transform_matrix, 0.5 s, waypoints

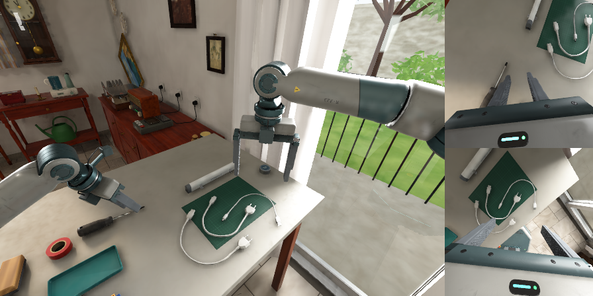R 602 -1 239, 0 0 -100, 0 -100 0, 128. L 525 401 102, 38 -18 -91, -21 -97 10, 46. Camera 143 20 596, 84 17 -52, 19 -98 0
right matrix: 1.000 0.000 -0.001 0.602 0.000 -1.000 -0.003 -0.001 -0.001 0.003 -1.000 0.239; gripper: 0.128
left matrix: 0.900 -0.206 0.385 0.525 -0.146 -0.973 -0.178 0.401 0.411 0.104 -0.906 0.102; gripper: 0.046

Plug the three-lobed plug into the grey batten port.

right matrix: 1.000 0.000 -0.001 0.603 0.000 -1.000 -0.001 -0.002 -0.001 0.001 -1.000 0.239
left matrix: 0.941 -0.191 0.279 0.640 -0.176 -0.981 -0.075 0.231 0.289 0.022 -0.957 0.084
